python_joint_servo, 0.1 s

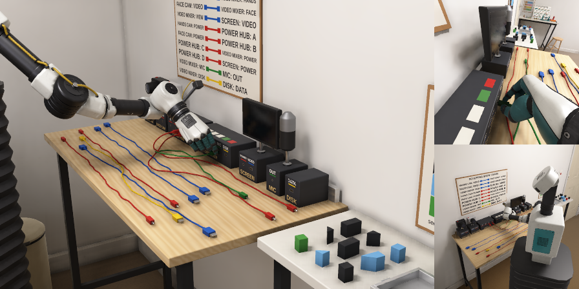R joints 9 43 61 -3 -73 135, 348 -723 46, 37 -33 -87, -67 -75 0, 0, tips 13 36 123, 16 57 125, 7 45 63, -10 43 56, -22 42 51. Torso joints 415. Base. Camera -1142 -1430 600, 86 40 -31, 41 -91 -3
arm.servo_j([0.151, 0.757, 1.067, -0.061, -1.274, 2.355])
arm.gripper.move(0.000)
arm.move_thumb(0.013, 0.036, 0.123)
arm.move_index(0.016, 0.057, 0.125)
arm.move_middle(0.007, 0.045, 0.063)
arm.move_ring(-0.010, 0.043, 0.056)
arm.move_little(-0.022, 0.042, 0.051)
torso.move(0.415)
base.move(0.000, 0.000, 0.000)

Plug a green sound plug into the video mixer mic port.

arm.servo_j([0.197, 0.745, 1.012, -0.082, -1.244, 2.337])
arm.move_thumb(0.020, 0.062, 0.111)
arm.move_index(0.022, 0.028, 0.110)
arm.move_middle(0.007, 0.045, 0.064)
base.move(0.000, 0.000, 0.001)
